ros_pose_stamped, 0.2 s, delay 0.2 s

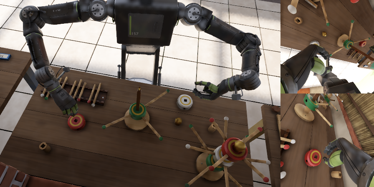R 431 -349 124, 20 -3 -98, 56 82 9, 12, tips 15 33 124, 23 60 125, 6 61 125, -10 40 66, -21 39 59. L 360 249 278, -45 -87 -21, -27 -9 96, 30, tips 15 -24 124, 23 -70 126, 7 -69 125, -10 -40 66, -21 -39 60. Base. Camera 893 -44 1073, -52 3 -85, -2 100 5
right_pose: {position: {x: 0.4307, y: -0.3492, z: 0.1236}, orientation: {x: 0.296, y: 0.950, z: 0.015, w: 0.101}}
right_gripper: {position: 0.0124}
right_thumb: {thumb_x: 0.0152, thumb_y: 0.0328, thumb_z: 0.1237}
right_index: {index_x: 0.0233, index_y: 0.0598, index_z: 0.1248}
right_middle: {middle_x: 0.0062, middle_y: 0.0607, middle_z: 0.1246}
right_ring: {ring_x: -0.0099, ring_y: 0.0399, ring_z: 0.0658}
right_little: {little_x: -0.0215, little_y: 0.0387, little_z: 0.0593}
left_pose: {position: {x: 0.3605, y: 0.2487, z: 0.2777}, orientation: {x: 0.734, y: -0.257, z: -0.088, w: 0.623}}
left_gripper: {position: 0.0302}
left_thumb: {thumb_x: 0.0151, thumb_y: -0.0243, thumb_z: 0.1243}
left_index: {index_x: 0.0234, index_y: -0.0696, index_z: 0.1259}
left_middle: {middle_x: 0.0065, middle_y: -0.0695, middle_z: 0.1255}
left_ring: {ring_x: -0.0099, ring_y: -0.0404, ring_z: 0.0662}
left_little: {little_x: -0.0213, little_y: -0.0393, little_z: 0.0596}
base: {forward: 0.0000, left: 0.0000, turn_left: 0.000}

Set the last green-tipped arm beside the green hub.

right_pose: {position: {x: 0.3360, y: -0.4183, z: 0.1143}, orientation: {x: 0.203, y: 0.977, z: 0.019, w: 0.064}}
right_gripper: {position: 0.0141}
right_thumb: {thumb_x: 0.0152, thumb_y: 0.0326, thumb_z: 0.1249}
right_index: {index_x: 0.0236, index_y: 0.0614, index_z: 0.1251}
right_middle: {middle_x: 0.0065, middle_y: 0.0619, middle_z: 0.1247}
right_ring: {ring_x: -0.0098, ring_y: 0.0406, ring_z: 0.0659}
right_little: {little_x: -0.0213, little_y: 0.0388, little_z: 0.0600}
left_pose: {position: {x: 0.3603, y: 0.2486, z: 0.2778}, orientation: {x: 0.734, y: -0.257, z: -0.088, w: 0.622}}
left_gripper: {position: 0.0300}
left_thumb: {thumb_x: 0.0152, thumb_y: -0.0240, thumb_z: 0.1248}
left_middle: {middle_x: 0.0065, middle_y: -0.0693, middle_z: 0.1257}
left_ring: {ring_x: -0.0100, ring_y: -0.0407, ring_z: 0.0663}
left_little: {little_x: -0.0210, little_y: -0.0393, little_z: 0.0589}
